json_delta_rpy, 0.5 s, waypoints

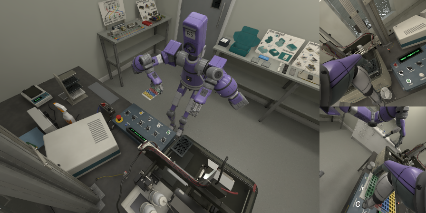R 434 -105 1106, 7 -1 -100, 15 99 0, 80, tips 15 0 125, 23 95 126, 6 95 125, -11 43 56. L 486 218 1178, 0 0 -100, -100 0 0, 96, tips 15 12 123, 21 -106 124, 4 -106 125, -13 -107 122. Base. Camera 1106 316 1855, -56 -31 -77, -54 84 5

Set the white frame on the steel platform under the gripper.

{"right": {"position": {"x": -0.4, "y": -0.6, "z": 0.3}, "rotation": {"roll": 0.0, "pitch": -0.1, "yaw": 0.0}, "grip": 0.68, "thumb": {"thumb_x": 1.0, "thumb_y": 20.0, "thumb_z": 1.0}, "index": {"index_x": -0.6, "index_y": -10.0, "index_z": 1.0}, "middle": {"middle_x": 0.1, "middle_y": -9.8, "middle_z": -0.3}, "ring": {"ring_x": 0.0, "ring_y": 0.0, "ring_z": -0.1}}, "left": {"position": {"x": -0.5, "y": -0.6, "z": 0.6}}, "base": {"forward": 8.5, "left": 35.2, "turn_left": 0.6}}
